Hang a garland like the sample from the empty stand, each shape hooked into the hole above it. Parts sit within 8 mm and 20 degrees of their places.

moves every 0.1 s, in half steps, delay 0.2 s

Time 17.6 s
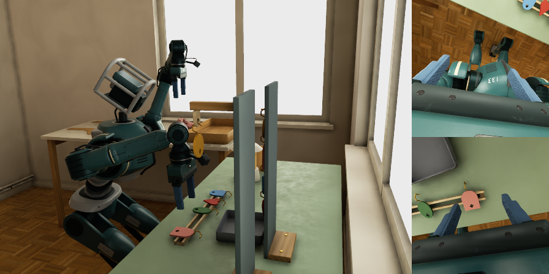C513 R480614510501600500466500406077e406576508 L467548665500600501478501402110e448528727

R489584532510500527500
R490558518505500513500
R494534509
hold
R498502500500500500500
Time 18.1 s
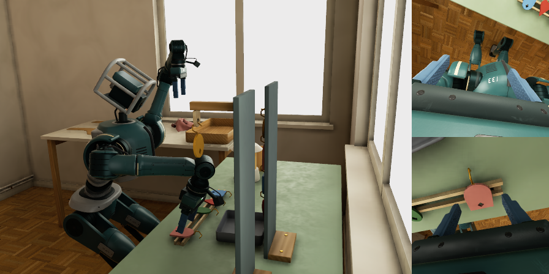C513 R477637521468594512465500406077e419578510 L467548665500600501478501402110e447529727

hold
hold
R499512504500498500500
R498522508500498500492
R495524505
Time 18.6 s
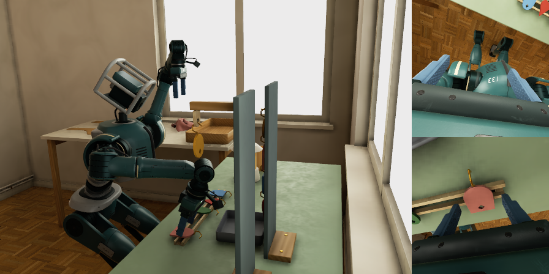C513 R476639522468594512466500406077e419579510 L467548665500600501478501402110e448529727

R493518503
R496510501
hold
hold
R500500500500498500476
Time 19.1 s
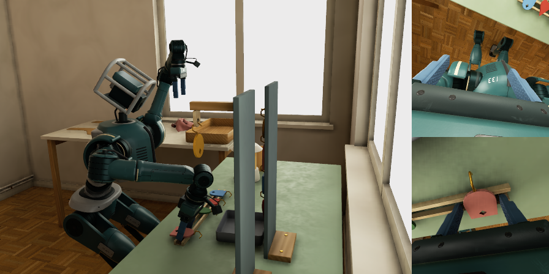C513 R475644523468594512466500406069e418580509 L467548665500600501478501402110e448529727

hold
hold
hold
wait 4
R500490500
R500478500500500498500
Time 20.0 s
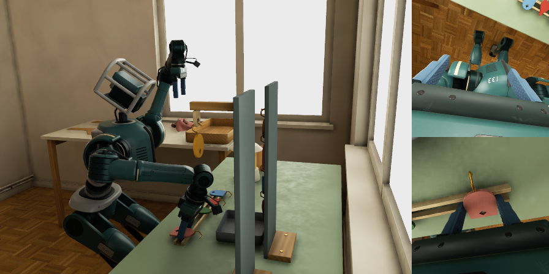C513 R475644523468594511467500406057e419580509 L467548665500600501478501402110e448529727

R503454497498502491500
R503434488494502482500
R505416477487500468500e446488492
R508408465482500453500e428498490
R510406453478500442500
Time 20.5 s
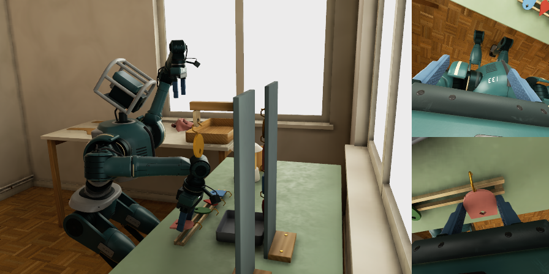C513 R475635521475596509466500406058e414579508 L467548665500600501478501402110e448528727

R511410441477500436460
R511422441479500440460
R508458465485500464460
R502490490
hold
